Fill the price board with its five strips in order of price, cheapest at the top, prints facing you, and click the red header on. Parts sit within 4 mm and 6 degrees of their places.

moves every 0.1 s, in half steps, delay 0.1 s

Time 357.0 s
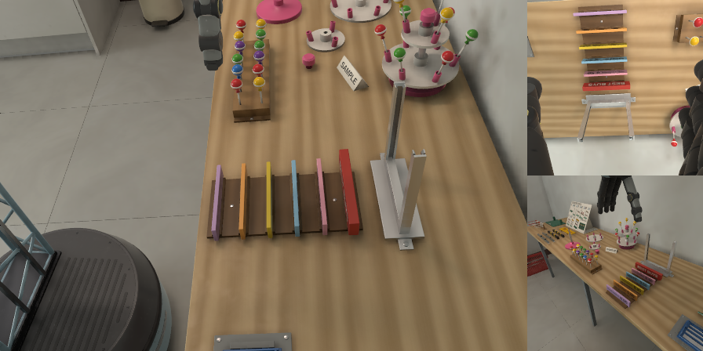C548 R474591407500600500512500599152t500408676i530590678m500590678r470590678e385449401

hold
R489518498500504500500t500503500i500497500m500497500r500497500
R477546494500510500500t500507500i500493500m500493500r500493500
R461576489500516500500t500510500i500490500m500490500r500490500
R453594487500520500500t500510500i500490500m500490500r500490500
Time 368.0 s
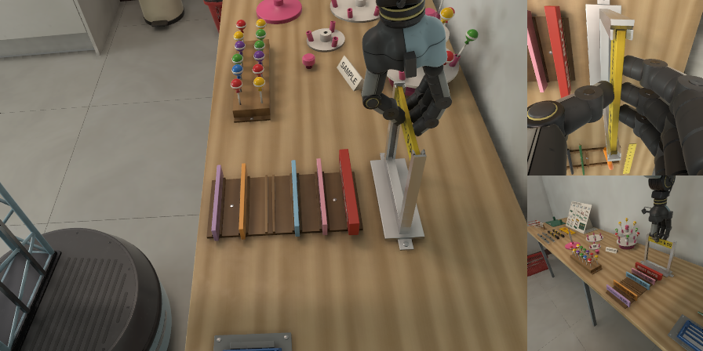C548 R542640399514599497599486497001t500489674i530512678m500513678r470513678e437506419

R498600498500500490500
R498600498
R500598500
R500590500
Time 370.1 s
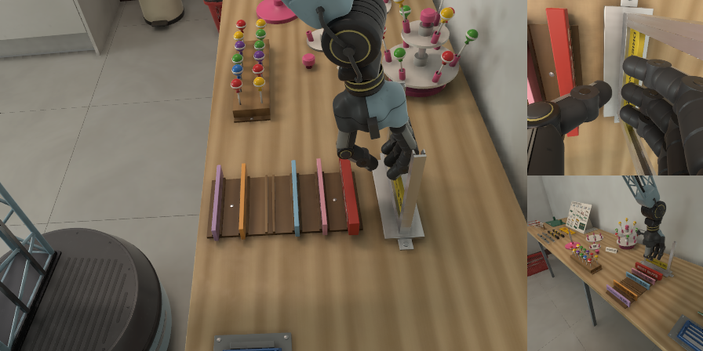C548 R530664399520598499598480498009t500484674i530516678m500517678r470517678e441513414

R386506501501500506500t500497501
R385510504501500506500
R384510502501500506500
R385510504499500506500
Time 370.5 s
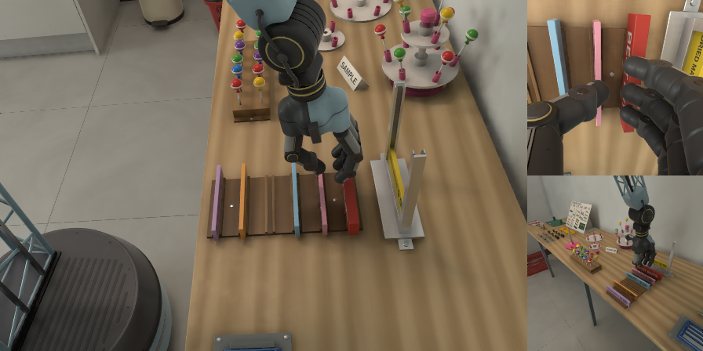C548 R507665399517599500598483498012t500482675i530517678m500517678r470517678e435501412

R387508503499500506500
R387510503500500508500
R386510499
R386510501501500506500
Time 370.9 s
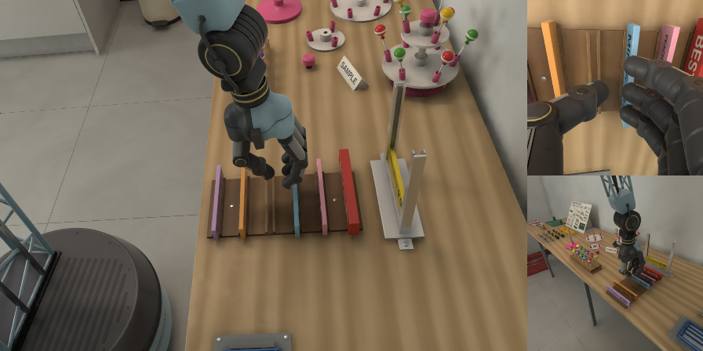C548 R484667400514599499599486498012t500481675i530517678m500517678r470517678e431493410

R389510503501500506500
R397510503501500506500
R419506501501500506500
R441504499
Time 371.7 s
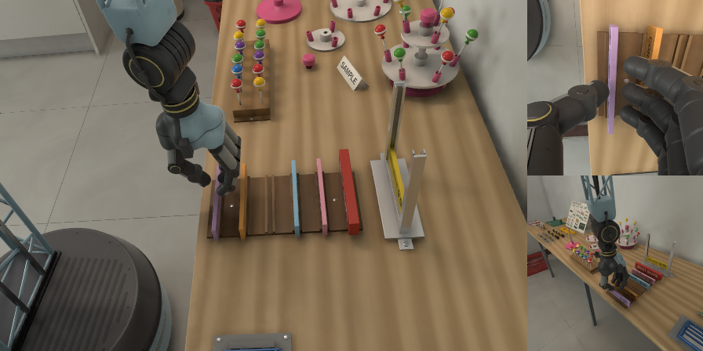C548 R457670401510600500600490498012t500481675i530517678m500517678r470517678e427488403

hold
R502522498
R501542496
R501550496
R502538498
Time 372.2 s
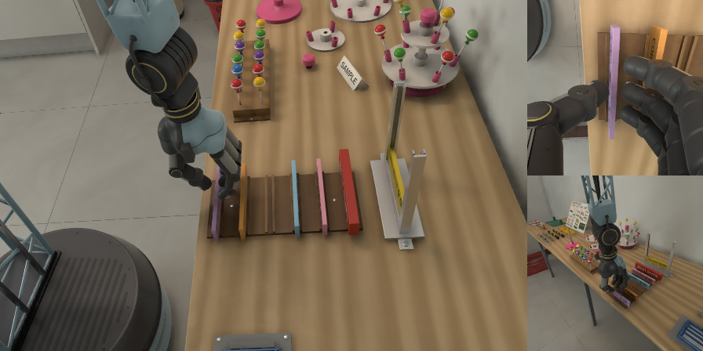C548 R457674401509600500600491498012t500481675i530517678m500517678r470517678e429491402

R498522500
hold
hold
hold
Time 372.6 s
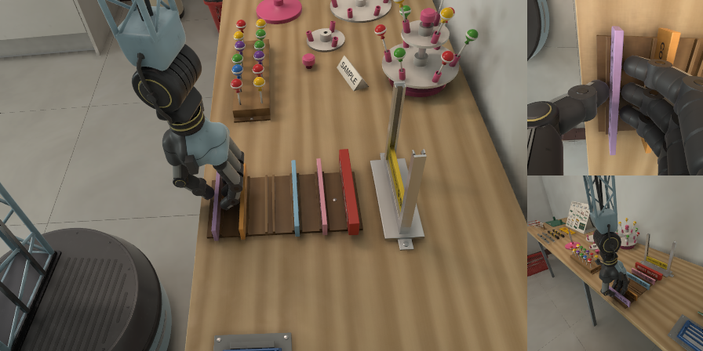C548 R457679400509600500600491498012t500481675i530517678m500517678r470517678e432496401

hold
Rt500502501i500496500m500497500r500497500
Rt500504501i500495500m500495500r500495500
Rt500504500i500495500
Rt500505500i500494500m500495500r500495500
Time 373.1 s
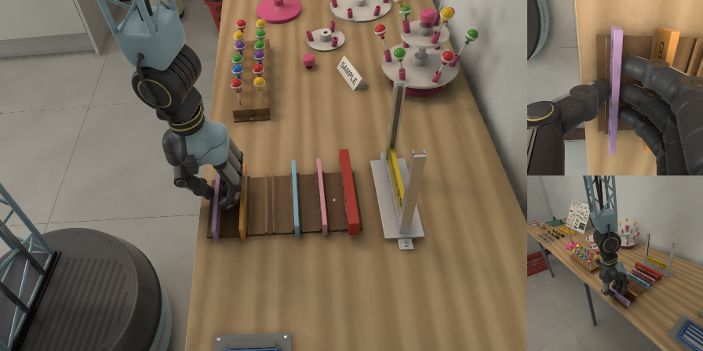C548 R457679400509600500600491498008t500483676i530514678m500514678r470514678e432496401

Rt500501500i500494500m500495500r500495500
Rt500508497i500496498m500497498r500496498
Rt500524488i500489494m500489495r500489495
Rt500537477i500482490m500482491r500482491
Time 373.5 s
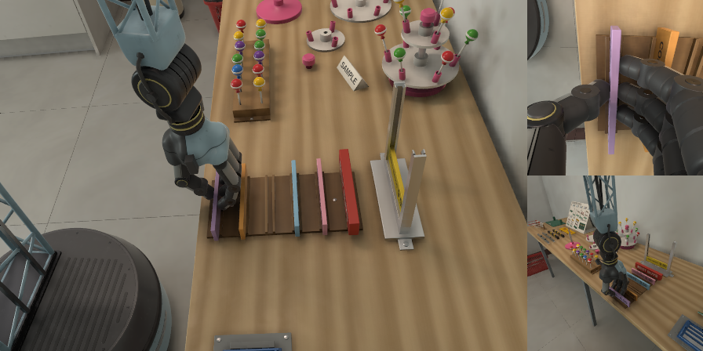C548 R457679400509600500600491498004t500484676i530511679m500511678r470512678e432496401

R500482500t500540473i500478489m500479490r500479489
R500448500m500478489r500478489
R508416499
R524398499t500538475
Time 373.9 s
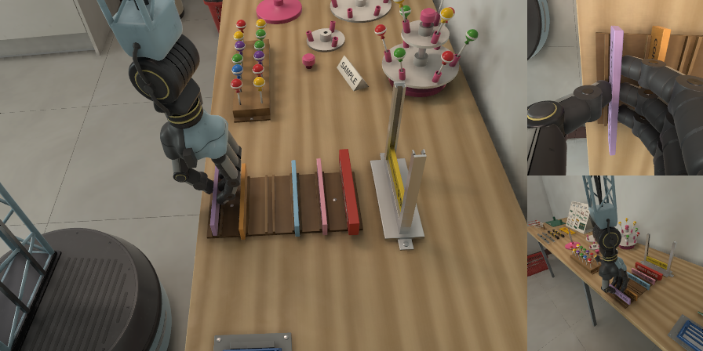C548 R457673400510600500600490498001t500487675i530511678m500511677r470511678e429492401

R553402500
R582418501e471458552
R600434499e487482551
R608440500e496494544
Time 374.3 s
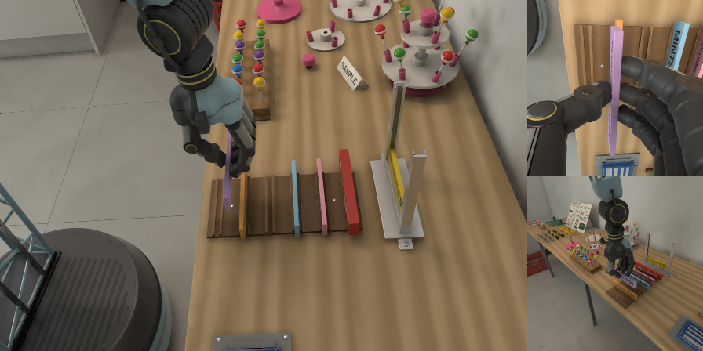C548 R469654400510600500600490498001t500487675i530511678m500511677r470511678e421479408

R607442498e502500530
R607440498e505504526
R607440498e508510519
R607442498e511514516
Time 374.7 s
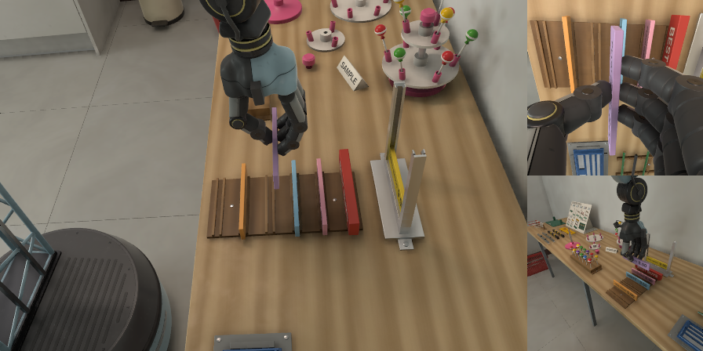C548 R490642400509600500600491498001t500487675i530511678m500511677r470511678e420478415

R606442498e514518512
R606440498
R608440500
R607442498
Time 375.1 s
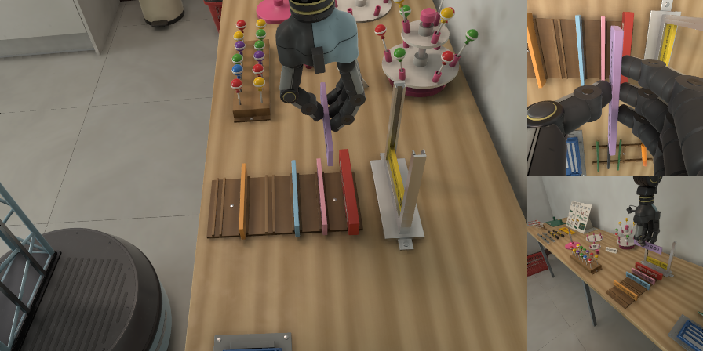C548 R512630399509600500600491498001t500487675i530511678m500511677r470511678e423482418

R609452498502498500500
R609466496504500499500
R599484495508500499500
R577500496508500499500
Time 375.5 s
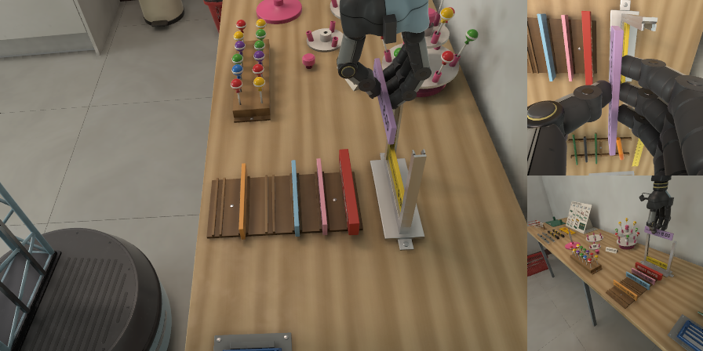C548 R536621399508600503600492498001t500487675i530511678m500511677r470511678e432495415

R546506497
R520504500504500497500
hold
hold
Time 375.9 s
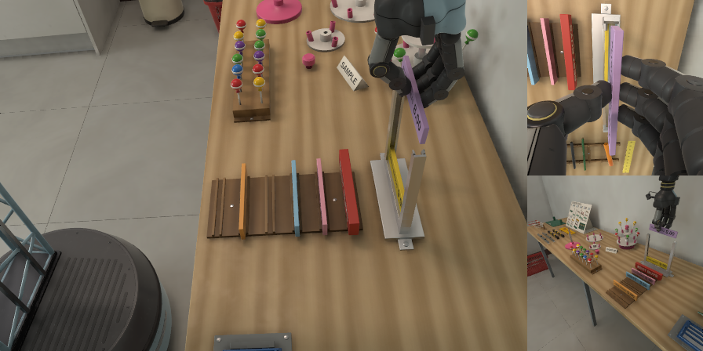C548 R543622399509599505600492498001t500487675i530511678m500511677r470511678e435501413

hold
R498514500499502496500
R498524500499504496500
R496530501
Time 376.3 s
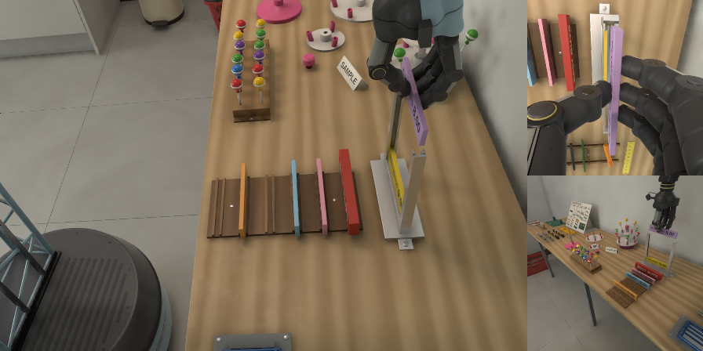C548 R542624399510599505599490497001t500487675i530511678m500511677r470511678e435500413

R500524500
R500522498
R499518496500500498500
R500522498498500498500
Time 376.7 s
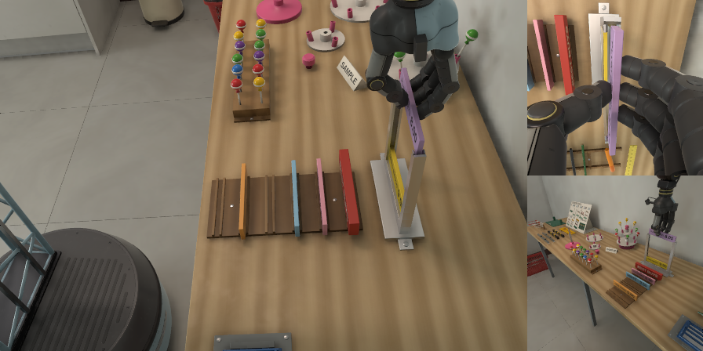C548 R542629398511599505599489496001t500487675i530511678m500511677r470511678e436502413

R500530500494500499500
R500552502492500500500
R500574502491500496500
R498594502494502491500
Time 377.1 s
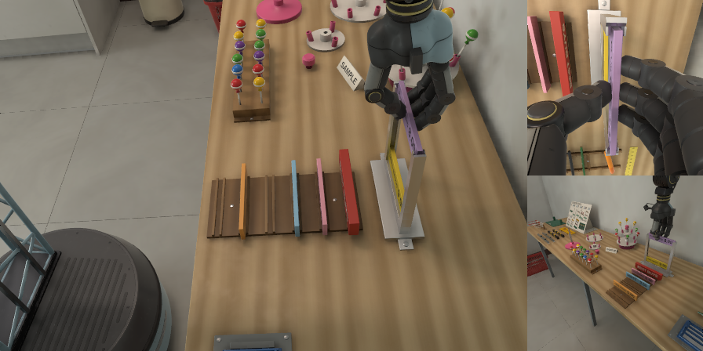C548 R542639399512599500599488497001t500487675i530511677m500511677r470511678e438507416

R498602500497502486500
R498602500
R500594500501500494500
R502572500
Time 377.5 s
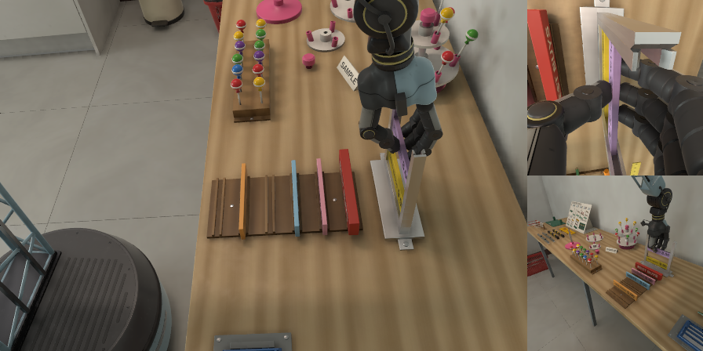C548 R542656399517598499598483497001t500487675i530510677m500511677r470512678e441514416

R502546500
R500520500
Rt500537476r500477488
hold
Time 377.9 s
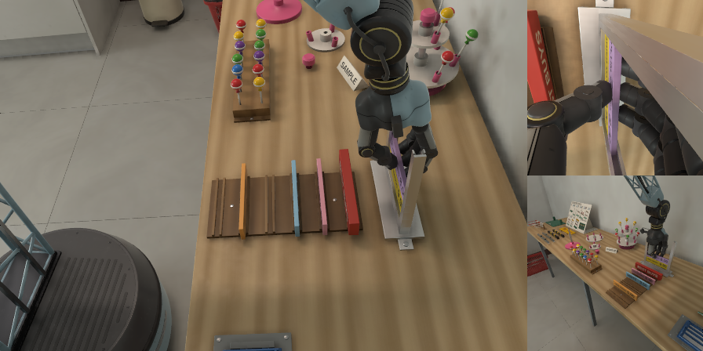C548 R542665399518598499598482497001t500487675i530511677m500511677r470512678e443521415

hold
R502500500t500520490i500488495m500488495r500488495
R502502500t500501500i500499500m500499500r500499500
Rt500499500i500501500m500501500r500501500
hold
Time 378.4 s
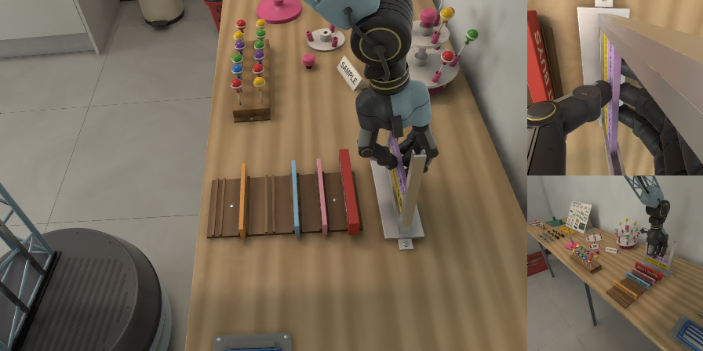C548 R542665399518598499598481497003t500485675i530511678m500512678r470513678e443521415

Rt500500499i500501499m500501499r500501499
R500498500
R498472500t500498500i500503500m500502500r500502500
R488446500t500498500m500502500r500502500e483452509
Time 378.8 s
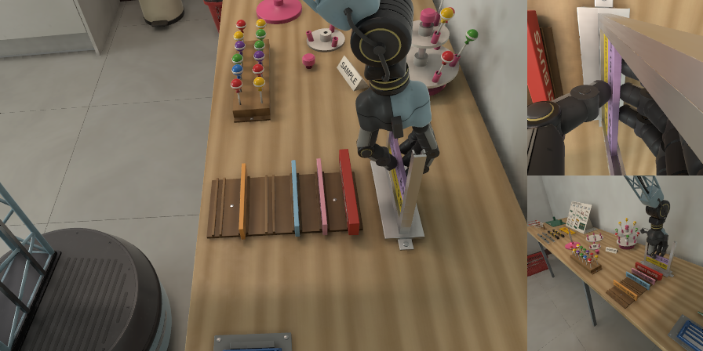C548 R542665399518598499598482496006t500484675i530513677m500514677r470514678e443521415

R453444501i500501500e473426509
R415468504500498500500i500502500
R393498502m500501500r500501500
R389516503
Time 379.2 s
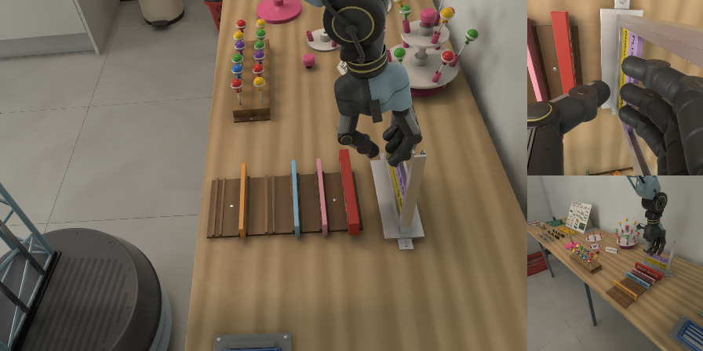C548 R531656399519598500598481497010t500482675i530515678m500515677r470516678e439508416

R395536504500500500500t500499501m500501501
R409548503500498500500
R429546501
R453534499
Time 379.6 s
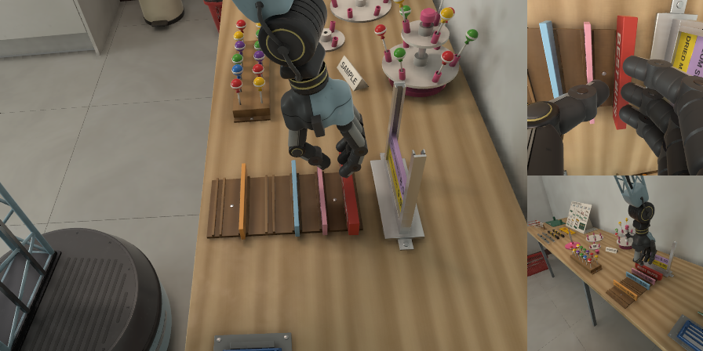C548 R511664400520598500598480498012t500481676i530516678m500517678r470517678e434499413

R476518503
R490508502500500500500
hold
hold
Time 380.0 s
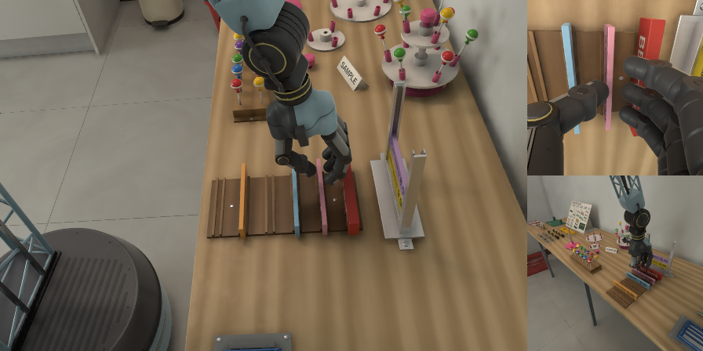C548 R506667400520598500598480498012t500481676i530516678m500517678r470517678e434500411

hold
R502516498
R501532496
R499542494
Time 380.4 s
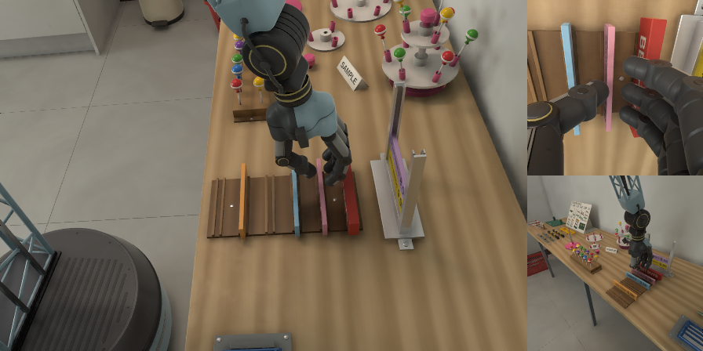C548 R506669400520598500598480498012t500481676i530516678m500517678r470517678e435500411

R499540496
R500534498
R500530500
R500518500
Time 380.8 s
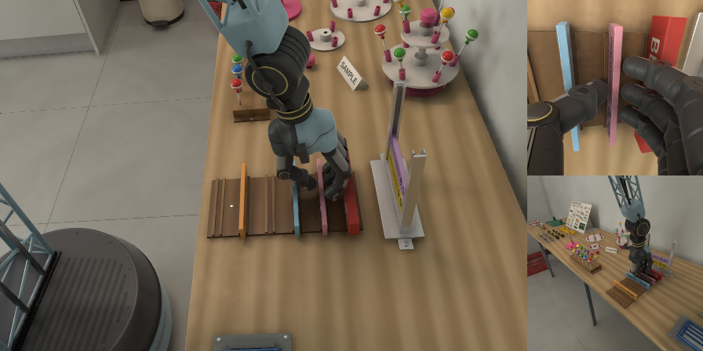C548 R506677399520598500598480498012t500481676i530516678m500517678r470517678e438507409

hold
R500500500
hold
hold
Rt500504500i500497501m500496500r500497501
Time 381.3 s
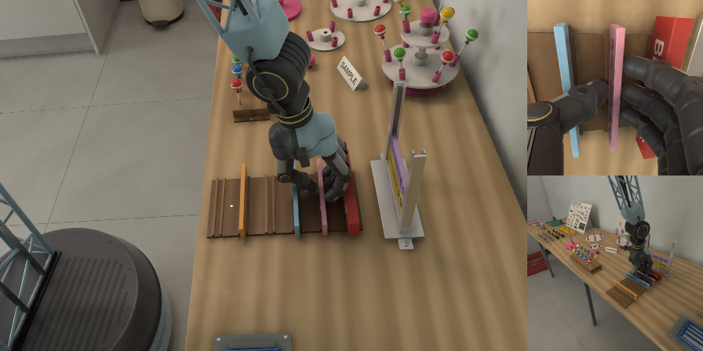C548 R506678399520598500598480498012t500481676i530516678m500517678r470517678e439509409

Rt500505500i500496501m500494500r500496501
Rt500505500i500495500r500495500
Rt500505500i500494500m500494500r500494500
Rt500500499i500494499m500500499r500497499
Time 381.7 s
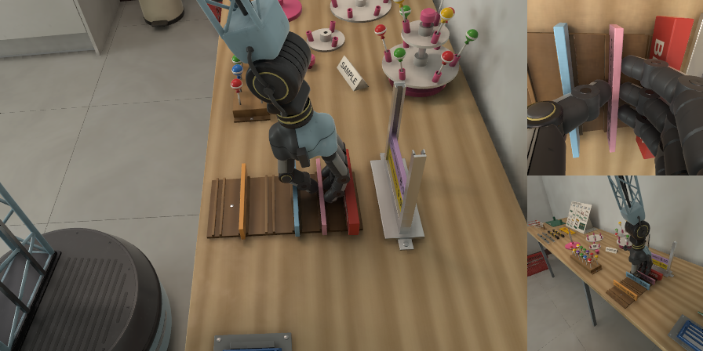C548 R506678399520598500598480498005t500484676i530513679m500513679r470514679e439509409

Rt500516493i500492497m500491496r500492497
Rt500531482i500484492m500483492r500484492
Rt500542473i500479489m500477489r500478489
R500482500500500502500i500479489
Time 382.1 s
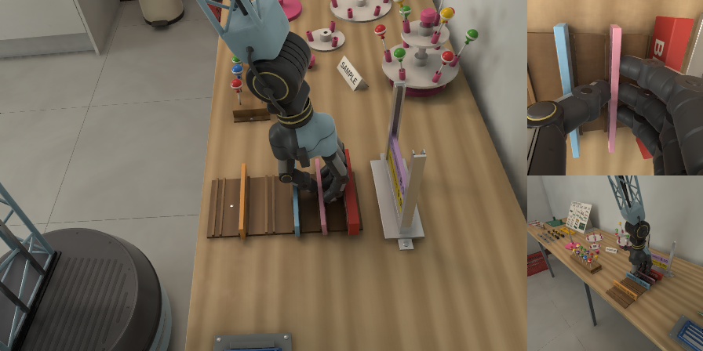C548 R506678399520598500598480498002t500485676i530511678m500511678r470511678e439509409

R500448500499500504500i500479489
R506414501499500506500t500539474
R516392501500500508500
R532386498500500510500
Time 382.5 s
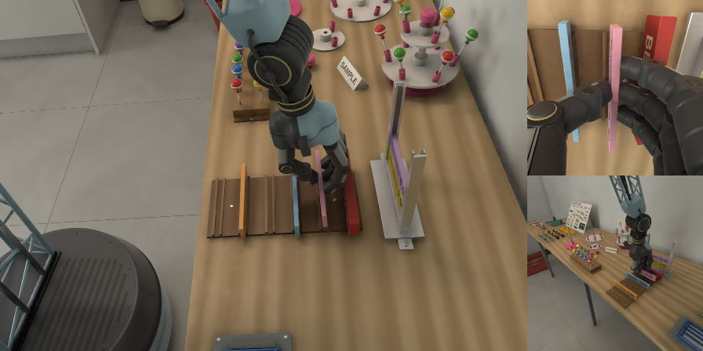C548 R506670400518598500598482498001t500486675i530510678m500511678r470511678e436502411

R547388499
R559390499501500506500e481466526
R561392499501502504500e486476523
R563394500499502504500e489482516
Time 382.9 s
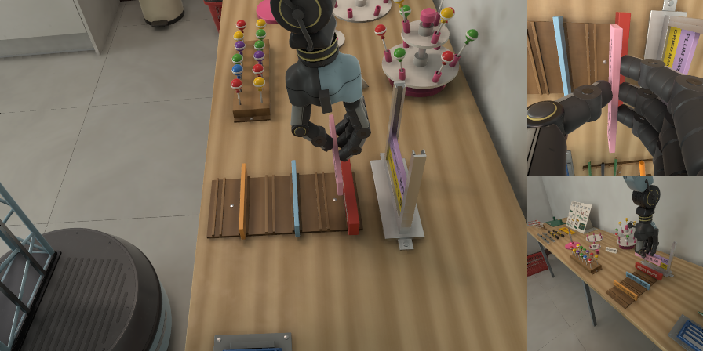C548 R514647399513599500599487498001t500487675i530511678m500511678r470511678e430492416

R563396498499500504500e491488508
R571406499503500504500
R583424497505500503500
R582456495507500503500
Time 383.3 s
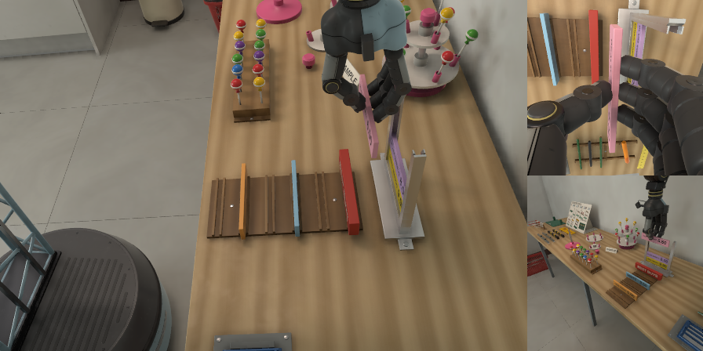C548 R528626399510599500599490497001t500487675i530511678m500511678r470511678e429490418

R570486495508500500500
R546502495
R520504498504500499500
hold
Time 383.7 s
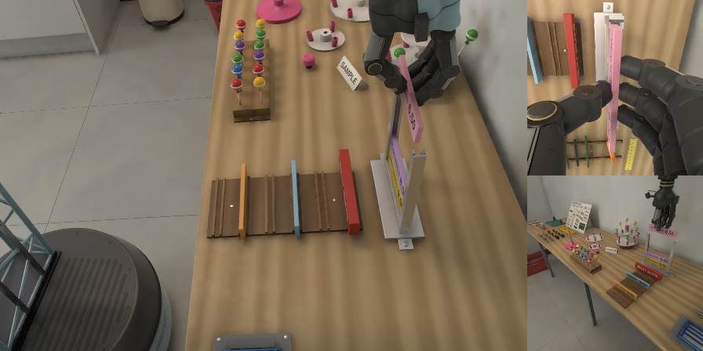C548 R542621398509600504600491497001t500487675i530511678m500511678r470511678e434499413

R500500500
hold
R500502500500500498500
R498514500501500496500
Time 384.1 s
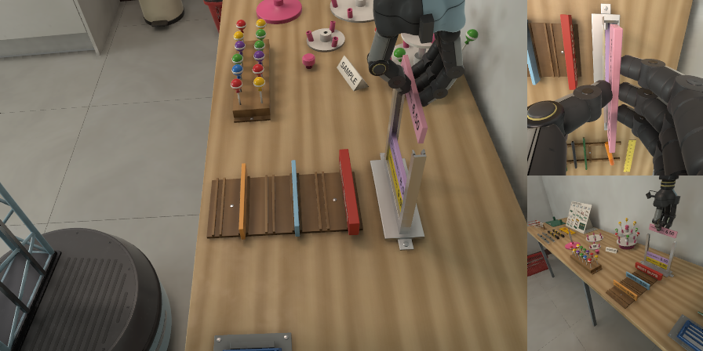C548 R542621398509599505600491497001t500487675i530511678m500511678r470511678e435500413

R498524502501500496500
R498530498
R500526500500500498500
R498522498
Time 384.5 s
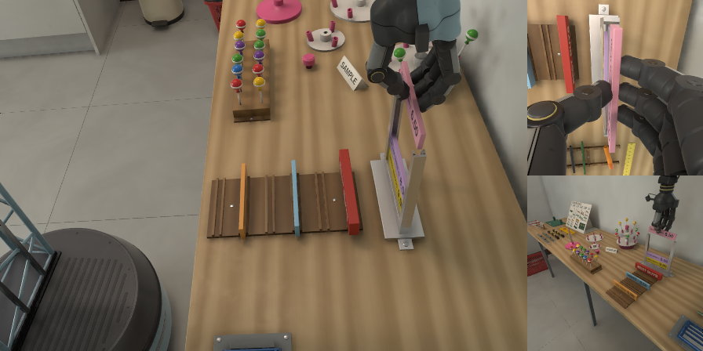C548 R542625399511599506599489497001t500487675i530511678m500511678r470511678e435501413

R499518496
R499522496496500501500
R500528502494500499500
R499544504492500500500
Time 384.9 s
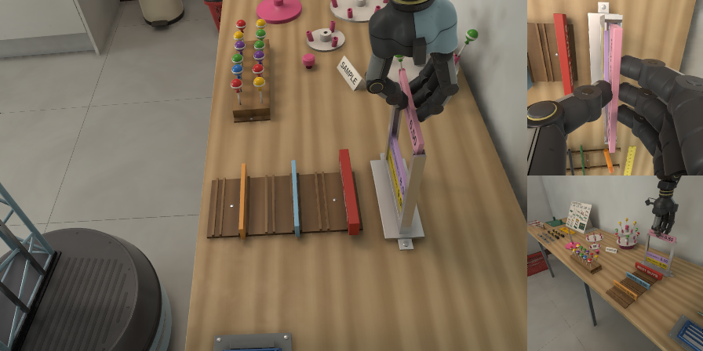C548 R542630398511599505599489497001t500487675i530511678m500511678r470511678e436503413

R499556504492500500500
R500572502
R500578502
R500576498
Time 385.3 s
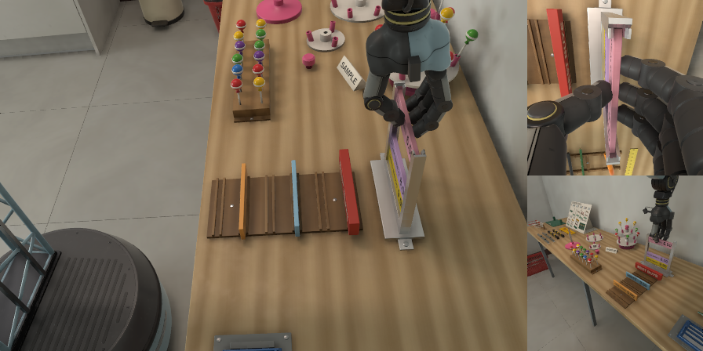C548 R542642399511599500599489497001t500487675i530510678m500511678r470511678e440511416

R500566500
R500548500
R500530500
R500512500
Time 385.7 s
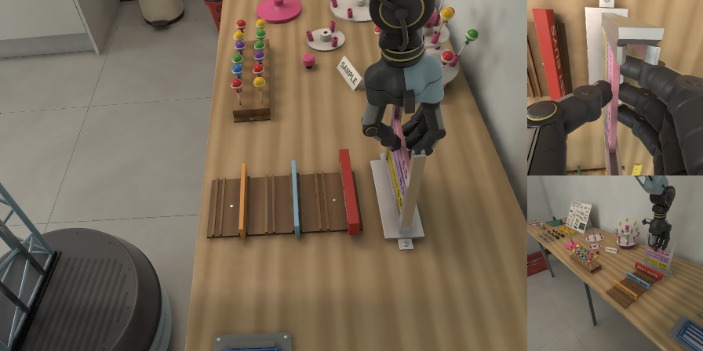C548 R542655399511599500599489497001t500487675i530510678m500511678r470511678e442518415

hold
hold
R500500500
Rt500530482i500483492m500483492r500483492
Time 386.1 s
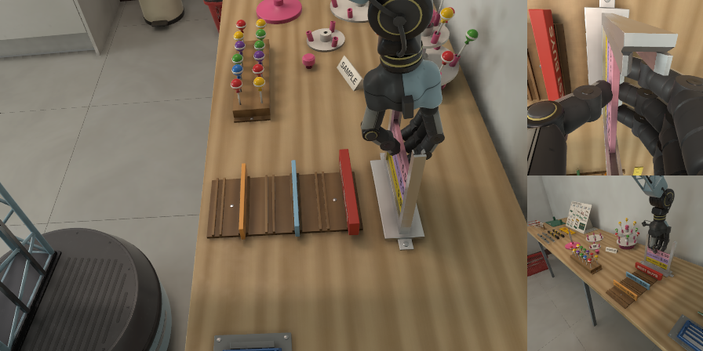C548 R542656399511599500599489497001t500487675i530511678m500511678r470511678e442518415

R500502500t500511496i500494498m500494498r500494498
Rt500499500i500501500m500501500r500501500
hold
Ri500501500r500501500
Rt500500499m500501500
R500498500t500498500i500503500m500503500r500503500
R498474498t500497499i500504499m500504499r500504499
